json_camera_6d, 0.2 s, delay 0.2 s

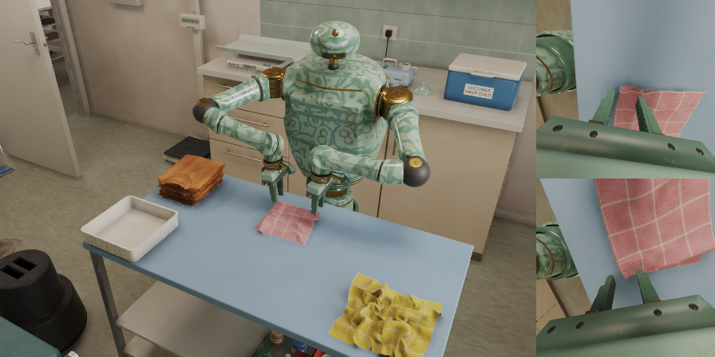R 35 62 1709, 12 86 50, -49 49 -72, 37. L 174 101 1643, -2 82 58, -53 48 -70, 38. Base. Camera 1001, -2 -85 -52
{"right": {"position": [0.035, 0.062, 1.709], "rotation": [0.865, 0.151, -0.479, -0.486, 0.488, -0.724], "gripper": 0.037}, "left": {"position": [0.174, 0.101, 1.643], "rotation": [0.849, 0.316, -0.424, -0.529, 0.481, -0.699], "gripper": 0.038}, "base": [0.000, 0.000, 0.000]}

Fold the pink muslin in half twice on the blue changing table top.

{"right": {"position": [0.035, 0.052, 1.702], "rotation": [0.866, 0.149, -0.477, -0.488, 0.459, -0.742], "gripper": 0.037}, "left": {"position": [0.173, 0.090, 1.636], "rotation": [0.848, 0.311, -0.429, -0.530, 0.457, -0.714], "gripper": 0.038}, "base": [0.000, 0.000, 0.000]}
